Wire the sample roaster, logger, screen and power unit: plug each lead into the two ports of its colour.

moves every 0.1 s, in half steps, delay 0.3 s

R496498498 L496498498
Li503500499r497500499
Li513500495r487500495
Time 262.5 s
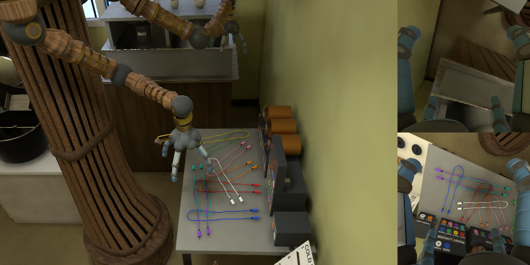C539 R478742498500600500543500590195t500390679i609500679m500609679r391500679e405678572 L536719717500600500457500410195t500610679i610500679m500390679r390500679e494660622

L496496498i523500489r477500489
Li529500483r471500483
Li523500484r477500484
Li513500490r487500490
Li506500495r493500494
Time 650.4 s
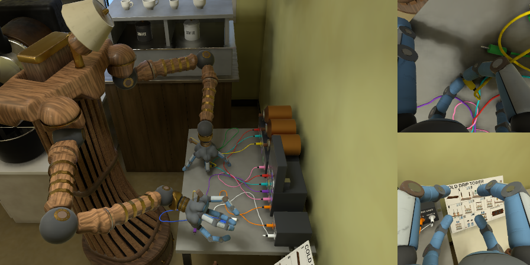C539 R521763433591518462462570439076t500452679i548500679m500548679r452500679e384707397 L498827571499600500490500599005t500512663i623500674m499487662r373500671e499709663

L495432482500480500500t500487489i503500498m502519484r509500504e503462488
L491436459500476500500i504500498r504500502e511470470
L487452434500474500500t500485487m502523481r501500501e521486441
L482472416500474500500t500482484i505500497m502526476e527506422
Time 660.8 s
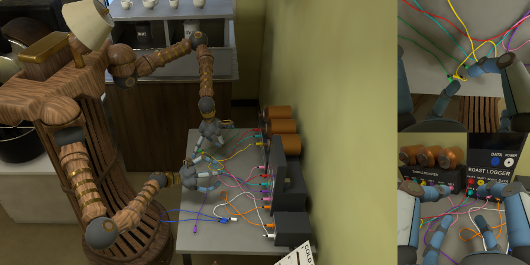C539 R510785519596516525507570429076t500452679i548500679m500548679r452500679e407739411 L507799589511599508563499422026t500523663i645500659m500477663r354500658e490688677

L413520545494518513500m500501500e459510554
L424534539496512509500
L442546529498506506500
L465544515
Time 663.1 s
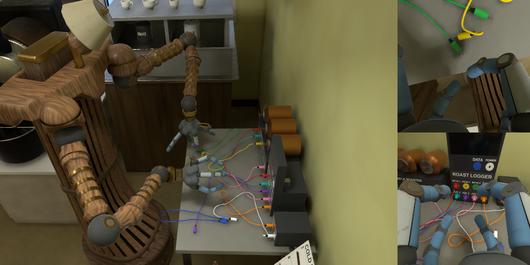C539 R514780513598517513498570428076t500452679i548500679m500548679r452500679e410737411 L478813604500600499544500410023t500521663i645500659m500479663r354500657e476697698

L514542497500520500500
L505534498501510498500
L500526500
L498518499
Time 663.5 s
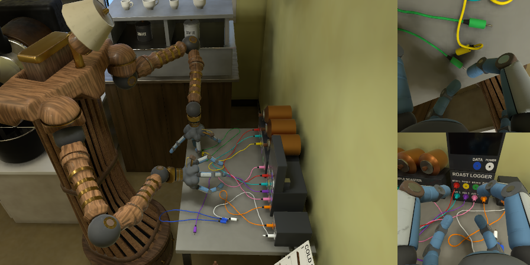C539 R514780513598517513497570428076t500452679i548500679m500548679r452500679e410737411 L483822604499600500526500403023t500521663i645500659m500479663r354500657e479701695

L498514499
L498508499
L498504499
hold
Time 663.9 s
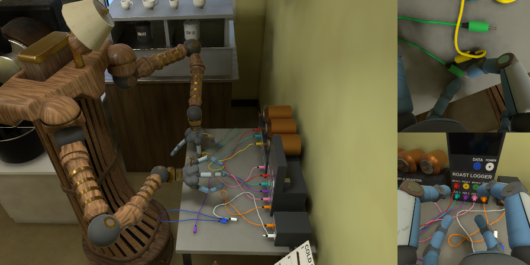C539 R514780513598517513498570428076t500452679i548500679m500548679r452500679e410737411 L484828603500600500523500403023t500521663i645500659m500479663r354500657e481705694

L497500501
hold
hold
Lt500497500m500503500
Lt500495500m500505500
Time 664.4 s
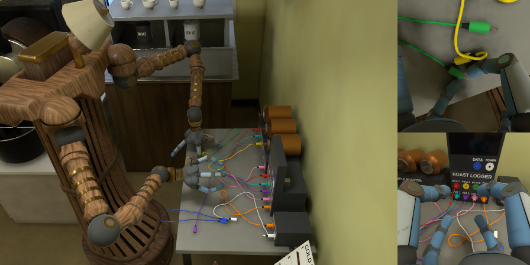C539 R514780513598517513498570428076t500452679i548500679m500548679r452500679e410737411 L484829604500600500523500403023t500521663i645500659m500479663r354500657e481707694

Lt500495500m500505500
Lt500495500m500505500
Lt500495500m500505500
Lt500495500m500505500
Lt500495500m500506500
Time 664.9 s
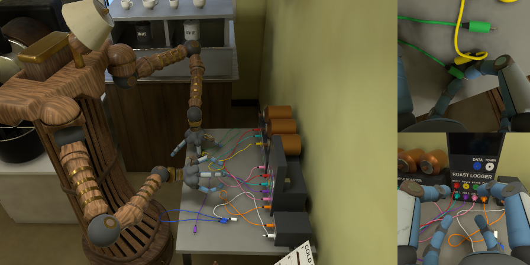C539 R514780513598517513498570428076t500452679i548500679m500548679r452500679e410737411 L484829604500600500523500403014t500517663i645500659m500483663r354500657e481707694

Lt500500499m500501499
Lt500492492i499500501m500514488r503500503
Lt500482484i495500504m500527474r505500505
Lt500484488i491500508m500523480r508500506
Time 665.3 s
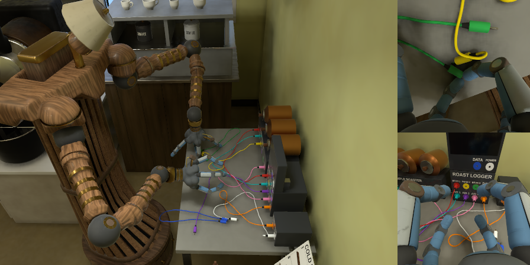C539 R514780513598517513498570428076t500452679i548500679m500548679r452500679e410737411 L484829604500600500523500403003t500511663i645500659m500488664r354500657e481707694

Lt500489493i491500507m500517487r508500506
L498498499t500491493i492500506m500516488r508500506
L498494499t500490492i492500506m500516487r508500505
L496490498i492500506r508500505
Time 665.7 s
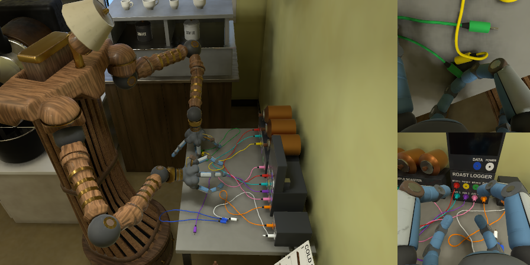C539 R514780513598517513498570428076t500452679i548500679m500548679r452500679e410737411 L484829604500600500523500403000t500508661i639500663m500492661r361500663e481707694

L496484498i492500505r508500505
L498474499i494500504m500516486r508500505
L503462499i496500503r508500505
L506452496500496500500i495500503r509500504
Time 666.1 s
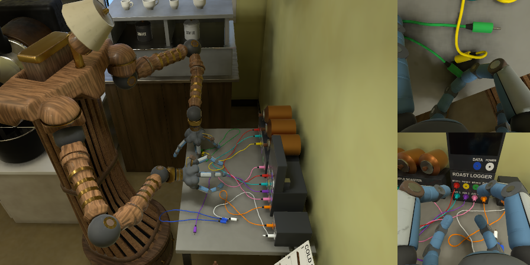C539 R514780513598517513498570428076t500452679i548500679m500548679r452500679e410737411 L484828603500600500523500403000t500508661i633500669m500492661r370500669e481706694

L511450494499474502500i497500502r509500504
L518452495498450504500i500499500
L520462493498436504500t500487489i500500499m500520482
L520470493498430504500t500485487i500500499m500523479r501500501
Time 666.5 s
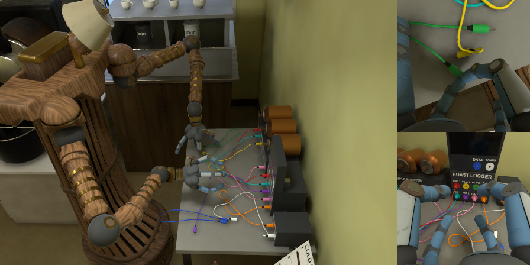C539 R514780513598517513498570428076t500452679i548500679m500548679r452500679e410737411 L485819603500600500527500404000t500508661i626500673m500492661r380500675e480700694

L519476491498430504500t500483484i499500500m500526474e497506507
L521478492497430503500t500481482i495500503m500529470
L521480492497430501500t500479479i493500503m500532465
L518484493497430501500t500478478i495500503m500533463
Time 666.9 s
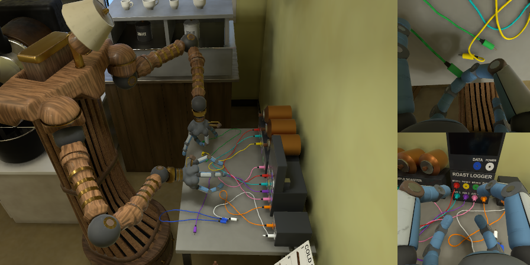C539 R514780513598517513498570428076t500452679i548500679m500548679r452500679e410737411 L490811602498600498569500428000t500508661i625500673m500492662r384500677e477699697

L518486493496432500500i497500501e492514508
L520486493496432500500i497500501e495512507
L520484493496430500500e496512505
L518486493496430498500
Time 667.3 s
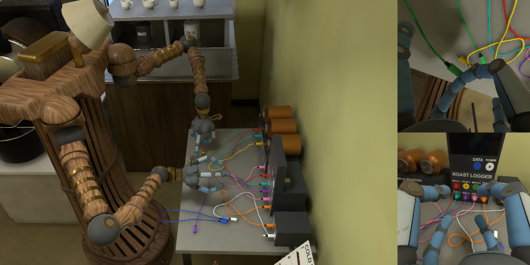C539 R514780513598517513498570428076t500452679i548500679m500548679r452500679e409736411 L495808600498600494596500473000t500507661i619500676m500492662r384500677e476701699

L515490491496432498500
L517484492496432498500
L516486494497430497500
L517486492497430497500e507516494
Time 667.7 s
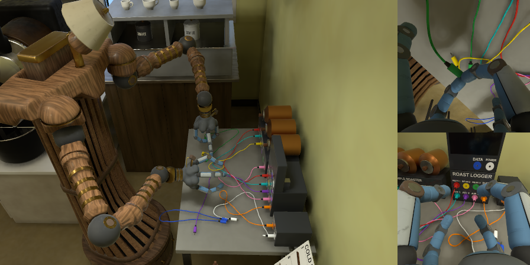C539 R514780513598517513498570428076t500452679i548500679m500548679r452500679e410736411 L500805598502600491597500526000t500507662i616500677m500492662r384500677e474704701

L517486492497430497500e511510490
R497498501 L519486491497430497500
R492504509501496498500 L517486490498430495500
R487512520501492498500 L519486491500430496500
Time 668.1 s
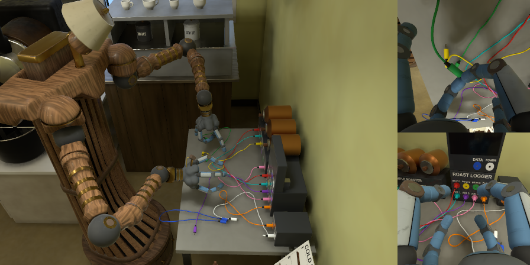C539 R514780513598517513498570428076t500452679i548500679m500548679r452500679e410736411 L504802597508599492570500572000t500507662i616500677m500492662r384500677e473708701

R477522538502484496500 L517484490500430496500e524512474
R470532555502476496500 L519484491500430496500e527510468
R463540565502470494500 L522484490500430496500e530510467
R460544572502468494500 L523484488500430496500e530510461
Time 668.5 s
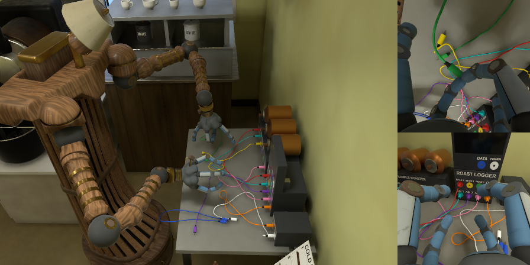C539 R513782517597516518501570429076t500452679i548500679m500548679r452500679e409738411 L509799595515599497523500597000t500507662i616500677m500492662r384500677e476711699

R459544574502466494500 L524484489502432496500e533506460
R461542575502466494500 L529482489502432494500
R461548575504466495500e504532517 L532488486503434497500
R462540573502466494500e504526521 L538488484503440497500
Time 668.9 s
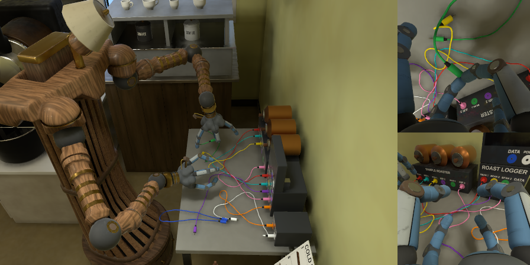C539 R505791532592512539519571432076t500452679i548500679m500548679r452500679e408744413 L514796593517598505470500596000t500507662i616500677m500492662r384500677e482713692

R461542570502468496500 L527506488502464496500
R466540564502472496500 L516520494
R475526548502478496500 L505514498
R483514530501486498500 Lt500480481i497500501m500530468r502500501
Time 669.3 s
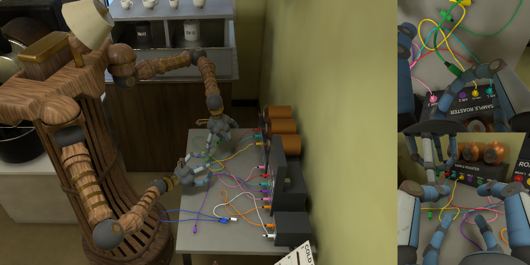C539 R496801549580507560538570440076t500452679i548500679m500548679r452500679e409751417 L522794591515598515431499572000t500507662i616500677m500492662r384500677e489713683

R492506514500492500500 L498498499500500500500t500483484i492500503m500526474r507500503
R497500503 Lt500487488i491500503m500522480r508500503
L498498499t500490491i495500502m500517485r505500502
Li502500500r499500499
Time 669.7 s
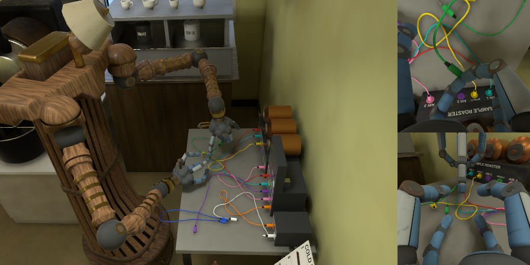C539 R491806558571505570547570447076t500452679i548500679m500548679r452500679e410757420 L524797590515598515430500571000t500507662i614500677m500492662r385500677e490715681

Rt500502500i497500500m500497500r503500500 Li505500498r496500498
R504498506t500504500i494500500m500495500r505500500
R512496512t500504500m500495500r505500500 Li504500498r496500499
R524494521503500499500t500504500i494500500m500495500r505500500
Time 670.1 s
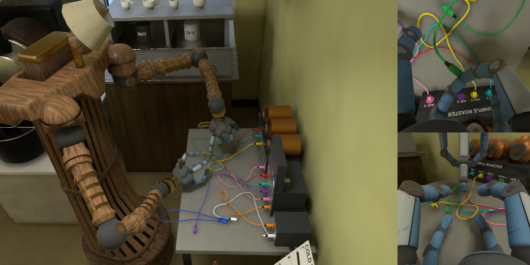C539 R491806558571506571547570447076t500452679i548500679m500548679r452500679e410757420 L524797590515598515429500571000t500507662i610500679m500492662r390500679e490715681

R532492531503498497500t500504500i494500500m500495500r505500500
R538490538504498495500t500504500i494500500m500495500r505500500
R540490539504498495500t500504500i494500500m500495500r505500500
R542488540504498495500t500504500i494500500m500495500r505500500
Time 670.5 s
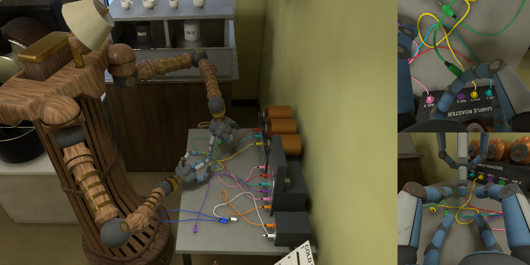C539 R496805562570504571548571448065t500457679i542500679m500542679r458500679e413758422 L524797590515598515429500571000t500507662i614500677m500492662r385500678e490715681

R540486539503498497500t500504500i494500500m500495500r505500500
R539486541503500499500t500504500i494500500m500495500r505500500
R537484540t500504500i494500500m500495500r505500500
R536484537501500498500t500504501i494500500m500495500r505500500
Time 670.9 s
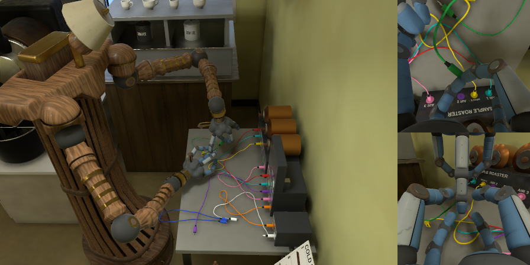C539 R505803571569500572551571451054t500462679i535500679m500536679r464500679e420762430 L524797591515598515429500571000t500507662i614500677m500492662r385500678e490715681

R531484533t500504501i494500500m500495500r506500500
R526488526t500505500i494500500m500494500r505500500
R517488521t500506500i494500500m500494500r506500500
R512492514t500506500i494500500m500494500r506500500
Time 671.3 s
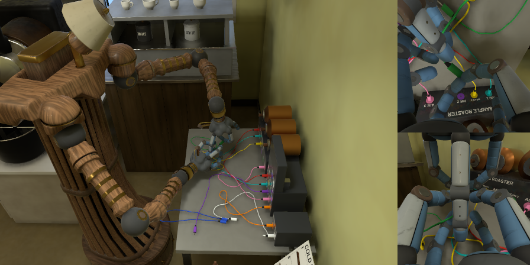C539 R514800580569498573552571452043t500467679i528500679m500531679r469500679e428763438 L524797591515598515429500571000t500507662i614500677m500492662r385500678e490715681

R509494510t500506500i493500500m500494500r506500500
R505494504t500506499i493500499m500494499r506500499
R501496503t500506499i493500499m500494499r506500499
Rt500505500i493500499m500494500r506500500
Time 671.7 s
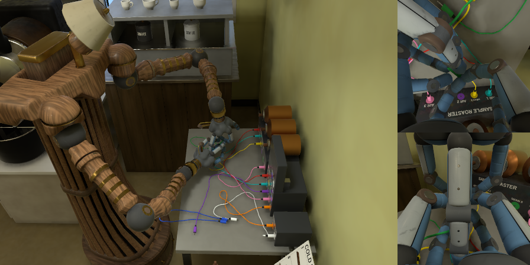C539 R518798584569498573552571452030t500474679i521500680m500524679r476500679e432763443 L524797591515598515429500571000t500507662i614500677m500492662r385500678e490715681

Rt500504500i494500500m500495500r505500500
Rt500499500i500500499m500495500r505500500
Rm500494500r506500500 Lt500487489i501500500m500520481r499500499
Rm500495500r501500500 Lt500485486m500524477
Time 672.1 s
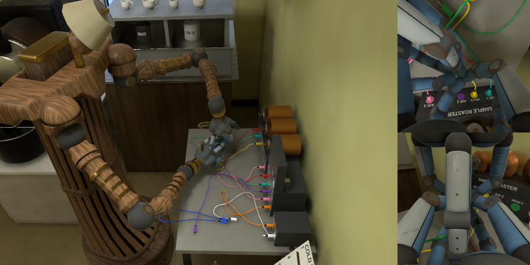C539 R519798585569498573552571452017t500480679i514500680m500517679r482500679e433762444 L524797591515598515429500571000t500507662i614500677m500492662r385500678e490715681

Rm500494499r500500499 Lt500488489i499500501m500520482r501500500
Rm500494500 Lt500490491m500517485
Rt500503499i496500498m500496498r506500498 Li499500500
Rt500509496i488500493m500488492r514500493 Lr499500500
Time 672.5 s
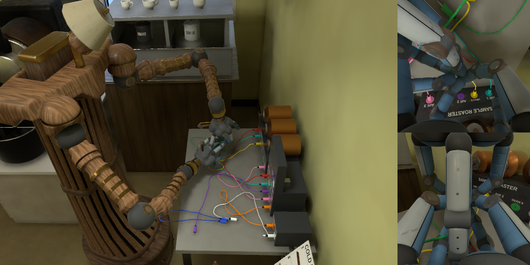C539 R519798585569498573552571452013t500479679i516500679m500512680r485500680e433762444 L524797591515598515429500571000t500507662i616500677m500492662r385500677e490715681

Rt500514493i480500489m500480486r522500488 Lt500492493m500513489r499500500
Ri481500489 Lt500497498m500505497
Rt500510495i485500492m500484490r516500491 Lt500501500m500499500r501500500
Lt500502500
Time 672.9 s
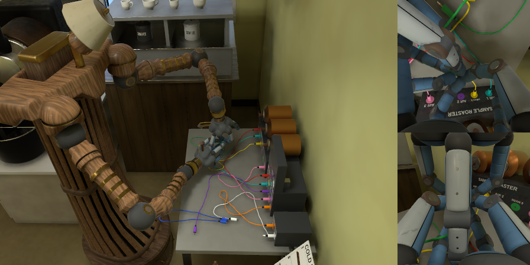C539 R519798585569498573552571452009t500481679i514500678m500510679r487500679e433762444 L524797590515598515430500571000t500507662i614500678m500492662r385500677e490715681

L496498498t500502500m500498500
Lt500503500m500497500
Lt500506500i506500498m500494500r494500497
Lt500511500i518500491m500489500r484500492
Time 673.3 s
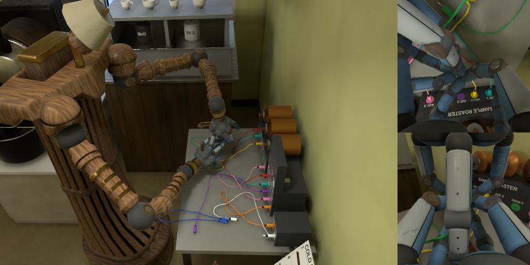C539 R519798585569498573552571452009t500481679i514500678m501509679r487500679e433762444 L524797591515598515429500571000t500509662i614500677m500491662r386500677e490715681

Lt500509501i520500489m500490501r483500491
Lt500506501i518500489r480500488
Li515500489r483500488
Rt500511494i484500490m499483489r517500490 Li513500489r487500490
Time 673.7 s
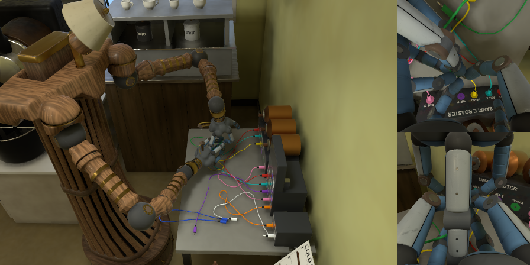C539 R519798585569498572552571452009t500481679i514500678m501509679r487500679e433762444 L524797590515598515429500571014t500517662i625500673m500484662r376500673e490715681

Rt500512493i481500489m499481488r520500488 Li514500488
Rt500514492i479500488m499479486r522500487 Li517500485r496500497
Ri479499487m499478485r523500486 L496496498i516500486
Rt500514492 L504494506i516500485r499500499
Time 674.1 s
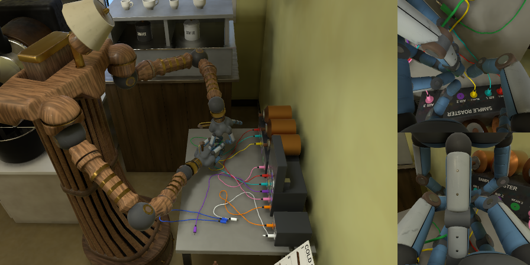C539 R519798585569499573552571452008t500481679i514501678m501509679r487500679e433762443 L524797591515598516429500571022t500521663i635500667m500479663r357500660e490715681

L514490517i516500485
L531478533i515500485
R501498503503502499500t500512493i482500489m500481488r519500488 L547464547
R511500496501510503500t500510495i485500492m499484491r516500491 L548442549i503500497
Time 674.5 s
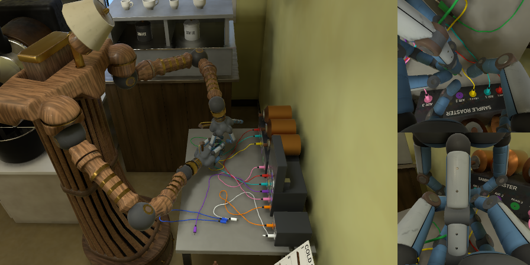C539 R519798585569499572551571452008t500481678i514500678m501509679r488500679e433762443 L525796592516597516429500571022t500521663i642500662m500479663r354500658e490715681

R526504490497518507500 L537424540i498500502
R544508484494530513500i485499491e516492509 L522416525500496500500i497500503e493454510
R559514480492542518500t500511494i483499490m499483489r518500490e548480545 L510416513500494500500e497452501
R573522477490552522500t500513493i481500489m500480487r520500488e563474566 L494428519497488501500e491464511
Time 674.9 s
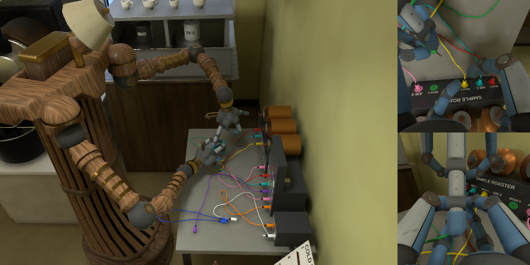C539 R521799584572500569548572449008t500481678i514501679m501509679r487500679e434762444 L535787602515598515430500571023t500521663i649500655m500479663r354500657e486711687

R586528476489560526500t500515492i479500487m500478486r522500486e563486591 L474450539496478505500
R589536482488564528500t500515491i478500486m500478485r523500485 L455484559493468506500
R582542487488562528500 L445520568491464507500
R564540493490552522500 L442542569491460507500
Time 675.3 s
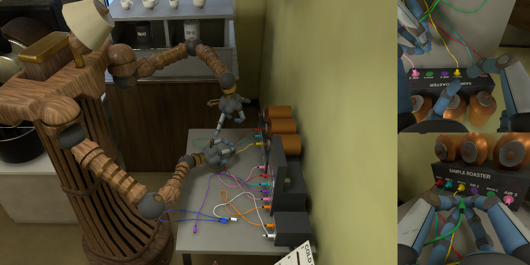C539 R537803579589515543519573434008t500481679i514500678m500509679r488500679e442759453 L536771607513598514425500566023t500521663i646500658m500479663r354500657e483701690

R543532497493538517500 L442548569489458506500e434540563
R521518496496524509500 L443548567489458504500
R506504496t500513493i481499489m500481488r519499488 L440546568489460504500
Rt500511494i483500490m500483489r517499490 L443544567489466504500
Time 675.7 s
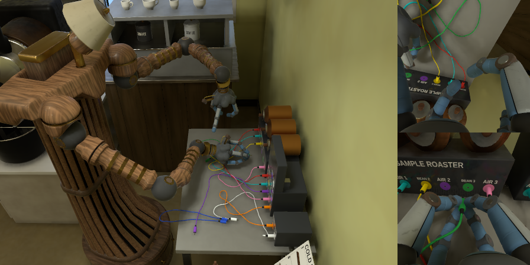C539 R554813576594533503479568429008t500481678i513501678m500509679r488501678e452760476 L524776622505599510409500542023t500521663i645500658m500479663r354500657e471706703

Rt500510495i484499491m500484490r516499491 L446542564492470503500
L455534553495478502500
L470522535497488501500e450514524
L483512519498494499500
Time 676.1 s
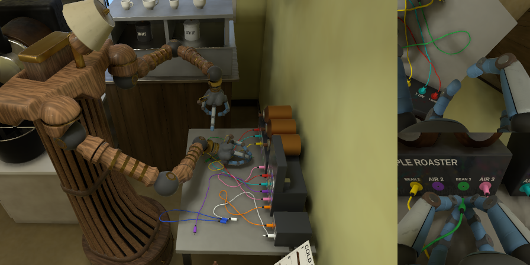C539 R556815575593536496472566431008t500481679i514500678m500509679r488500679e454761483 L512786636501600502401500514023t500521663i645500658m500479663r354500657e452716717

L491504505500498500500
hold
hold
L498496499
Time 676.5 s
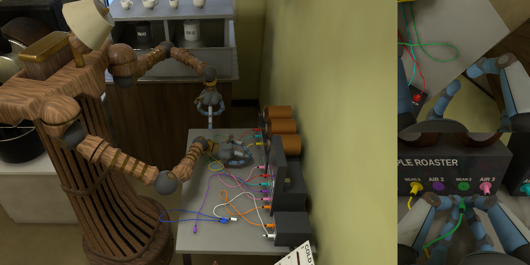C539 R556815575593536496472566431008t500481679i514500679m501509679r487500679e454761484 L507791643501600499400501505023t500521663i645500658m500479663r354500657e440720723

hold
hold
L496496498
hold
hold
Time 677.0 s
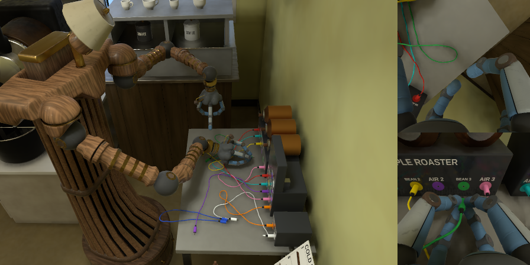C539 R556815575593536496472566431008t500481679i514500679m501509679r487500679e454761484 L507791643500600500400500505023t500521663i645500658m500479663r354500657e440720723

hold
R508500497500498496500
R519502495500496491500
R532504492500494485500
R538504492499492482500
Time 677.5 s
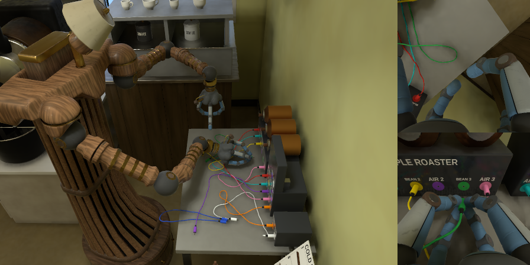C539 R556815575593536496472566431008t500481679i514500679m501509679r487500679e454761484 L507791643500600500400500505023t500521663i645500658m500479663r354500657e440720723

R531508494499494487500t500512493i483500490m499483489r518500489
R521510496t500513493i481500489m499481488r520500488
R514508497t500512493i483500490m499483489r518500489
R510506498t500511494i484500491m500484490r517500490
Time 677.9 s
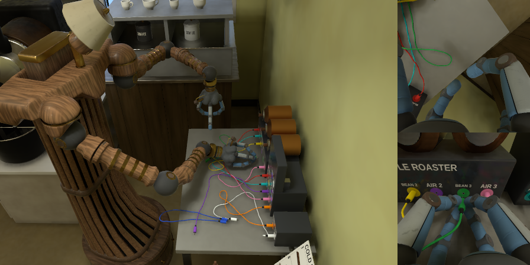C539 R563816574596527500481568429008t500481679i514500679m501509679r487500679e454762485 L507791643500600500400500505023t500521663i645500658m500479663r354500657e440720723

R505506498m500484490
R505504498
R504502500
R504500500
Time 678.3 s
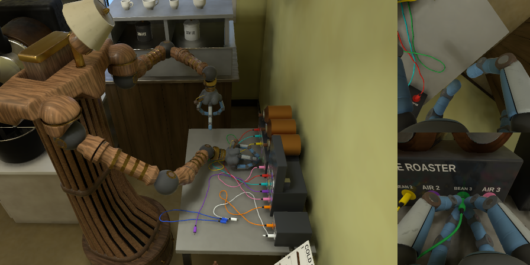C539 R567818574597524501483568429008t500481679i514501679m500509679r488500679e454763487 L507791643500600500400500505023t500521663i645500658m500479663r354500657e440720723

R505500498t500512494i483500490m499483489r518500490
R506502496t500513493i481500489m500481488r520500488
Rt500515492i479500487m500478486r522500486
Ri478500486m500477485r523500485
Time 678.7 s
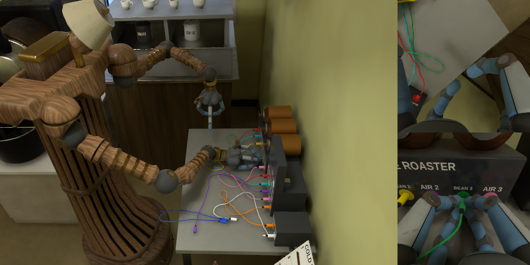C539 R568819574597524501483568429008t500481679i514500679m500509679r488500679e454763488 L507791643500600500400500505023t500521663i645500658m500479663r354500657e440720723

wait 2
R505500498t500525484i465499474m500465472r536500473
R508500497t500536473i451499455m500451452r550500453
R510500498t500538470i449499450m500449447r552500448
R512502497
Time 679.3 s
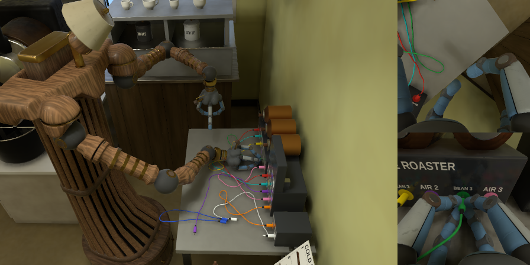C539 R569819574597524501484568429008t500481679i513501678m500509679r488500679e454763488 L507791643500600500400500505023t500521663i645500658m500479663r354500657e440720723

R512502497
R515502496i452496452
R519502495
R525502493
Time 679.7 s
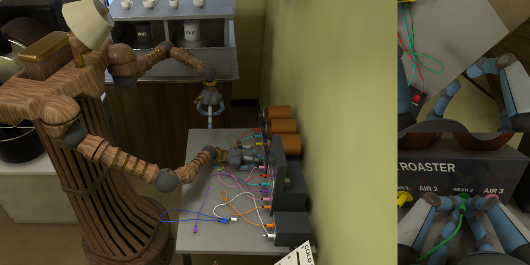C539 R570820574597524501484568429006t500482678i511504677m500508678r490501678e454763489 L507791643500600500400500505023t500521663i645500658m500479663r354500657e440720723

R524502495
R520502493
R522502494
R520502493
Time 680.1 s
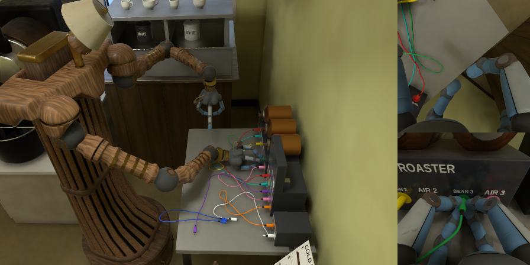C539 R571820574597524501484569429006t500483677i511504677m500509678r489501678e454763490 L506791643500600500400500505023t500521663i645500658m500479663r354500657e440720723

R511500494
R501500494
R497498497
R495498496
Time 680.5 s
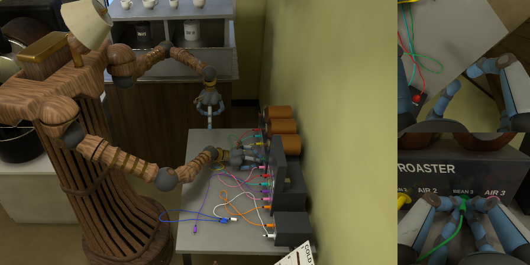C539 R572820574597524501484569429006t500483677i511504677m500509678r489501678e454763490 L506791643500600500400500505023t500521663i645500658m500479663r354500657e440720723

hold
hold
R496500498
hold
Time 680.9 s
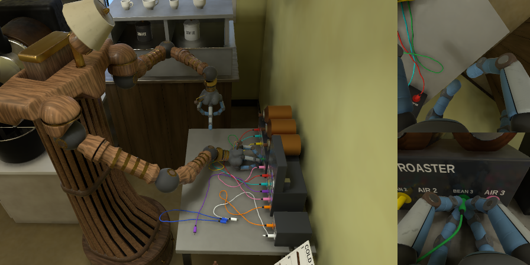C539 R571820574597524501484568429006t500483677i511504677m500509678r489501678e454763489 L507791643500600500400500505023t500521663i645500658m500479663r354500657e440720723

Rt500536472i452496453m500450449r550499450
R497500497t500522483i467496471m500466468r534499469
R499500497t500494496i504496494m500505493r496499493
Rt500475501i533496502m501536501r467500501
R496498498t500470503i535497504m501539503r463500503
